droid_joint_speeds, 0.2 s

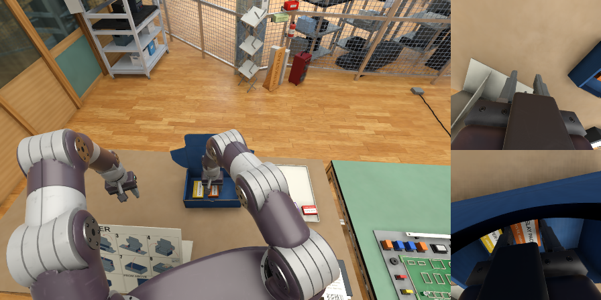R joints -10 74 16 65 0 24 26, 512 -112 17, 0 0 -100, -28 -96 0, 57. L joints 5 50 16 86 1 29 -3, 501 223 156, 0 -1 -100, 3 -100 1, 36. Torso joints 942. Base. Camera 18 -22 913, 61 -19 -77, -29 -96 0

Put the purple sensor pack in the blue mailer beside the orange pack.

[0.01, -0.80, 0.09, 0.59, 0.00, 0.12, 0.00, 0.39, 0.00, -0.01, 0.01, 0.01, 0.00, -0.01, 0.00, 0.61, 0.000, 0.000, 0.000, 0.00]
